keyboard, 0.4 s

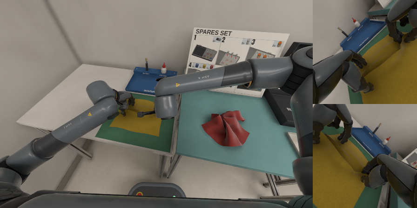R 9 488 338, -1 100 1, -3 -1 100, 0, tips 18 44 121, 25 59 124, 6 59 123, -14 43 56. L -151 481 374, -3 100 -3, -32 -4 -95, 60, tips 17 -8 124, 27 -84 125, 6 -85 125, -13 -40 67. Base. Head 2 50. Camera 1257, 0 77 64, 100 0 0

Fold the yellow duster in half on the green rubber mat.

L> f11 s1
